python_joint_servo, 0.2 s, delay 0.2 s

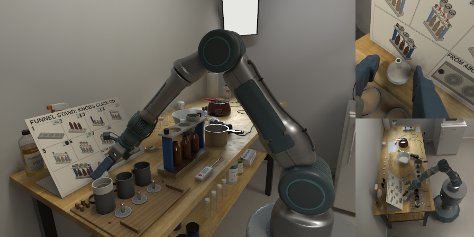R joints -4 28 107 69 9 101, 711 79 45, 64 19 -74, 29 -96 1, 76. Torso joints 107. Base. Camera 29 628 484, 50 -81 -29, -86 -52 -4
arm.servo_j([-0.063, 0.497, 1.866, 1.210, 0.156, 1.755])
arm.gripper.move(0.076)
torso.move(0.107)
base.move(0.000, 0.000, 0.000)

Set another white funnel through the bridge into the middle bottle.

arm.servo_j([-0.072, 0.546, 1.844, 1.325, 0.147, 1.647])
arm.gripper.move(0.069)
